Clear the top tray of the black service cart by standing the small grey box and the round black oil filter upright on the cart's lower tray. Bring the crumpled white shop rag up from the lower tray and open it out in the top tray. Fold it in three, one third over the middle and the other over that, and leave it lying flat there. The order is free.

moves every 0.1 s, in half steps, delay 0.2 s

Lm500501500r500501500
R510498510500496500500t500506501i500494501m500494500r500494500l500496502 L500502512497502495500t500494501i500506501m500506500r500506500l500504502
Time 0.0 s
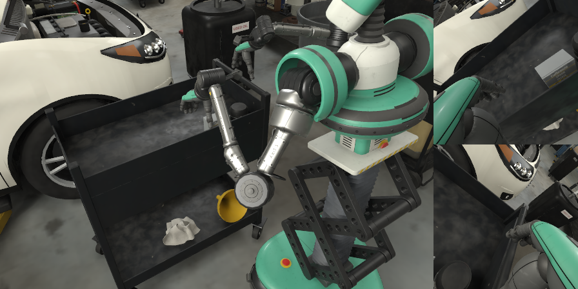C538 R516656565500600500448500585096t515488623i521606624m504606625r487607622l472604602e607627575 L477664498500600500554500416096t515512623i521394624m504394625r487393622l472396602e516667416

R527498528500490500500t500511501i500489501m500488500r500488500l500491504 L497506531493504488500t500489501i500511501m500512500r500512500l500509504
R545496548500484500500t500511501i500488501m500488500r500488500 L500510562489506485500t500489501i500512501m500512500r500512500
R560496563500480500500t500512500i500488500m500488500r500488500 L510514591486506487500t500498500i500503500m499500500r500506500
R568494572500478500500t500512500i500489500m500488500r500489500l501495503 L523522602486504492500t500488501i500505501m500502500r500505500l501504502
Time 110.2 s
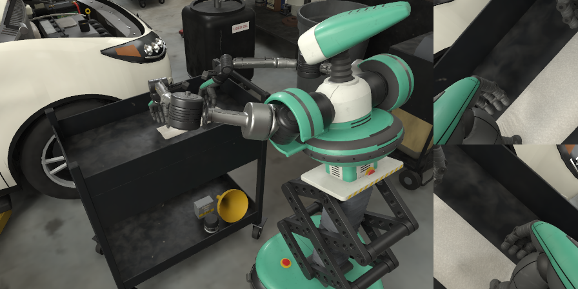C538 R479705581500598479430515570048t515515624i521578625m504579625r487579622l473581610e582655572 L436705554507598483533482407048t515485625i521421625m504422625r487421622l473419609e470634463

R500432504e496456497 L496432500
R521426484 L507428474
R542426464 L515428447
R557428449e556450550 L522428427
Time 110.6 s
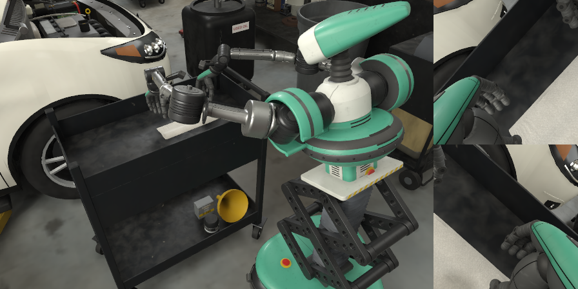C538 R477696586500598478430515569048t515515624i521578625m504579625r487579622l473581610e580648569 L434696558507598483532482407048t515485625i521421625m504422625r487421622l473419609e470631466

R562428442e554444542 L525428419
R558438447499500498500e543456529 L524438426
R547452457e533472519 L518452441
R528470476 L511470465
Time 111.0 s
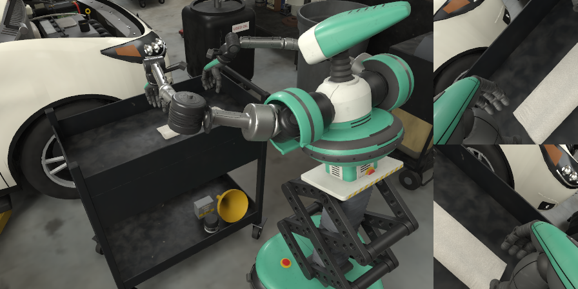C538 R485682578499598479430514570048t515516624i521578625m504579625r487579622l473581610e589639578 L437682547506598484533483407048t515485625i521421625m504422625r487421622l473419609e472630451

R513488491
R504500498
hold
hold
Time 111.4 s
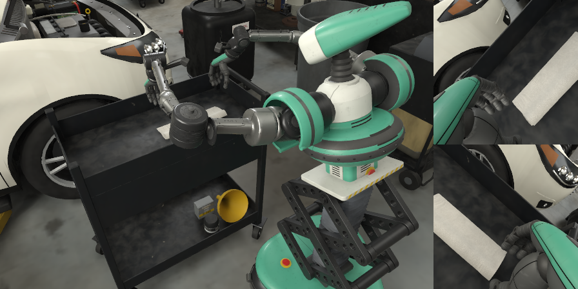C538 R493673571499598479430515570048t515516624i521578625m504579625r487579622l473581610e594635581 L440673536506598484533483407048t515485625i521421625m504422625r487421622l473419609e473633443

hold
hold
hold
hold
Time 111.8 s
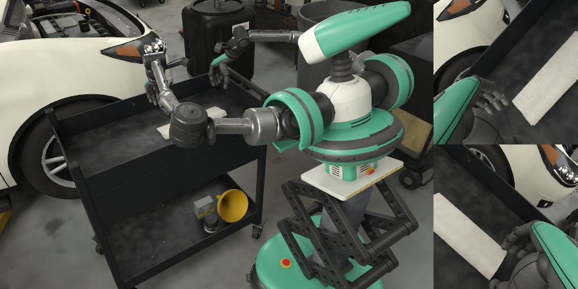C538 R493673571500598478430515570048t515516624i521578625m504579625r487579622l473581610e594635581 L440673536507598483533482407048t515485625i521421625m504422625r487421622l473419609e473633443

hold
hold
hold
hold
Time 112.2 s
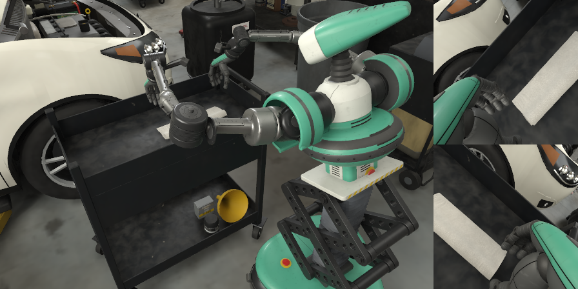C538 R493673571500598478430515570048t515516624i521578625m504579625r487579622l473581610e594635581 L440673536507598483533482407048t515485625i521421625m504422625r487421622l473419609e473633443

hold
hold
hold
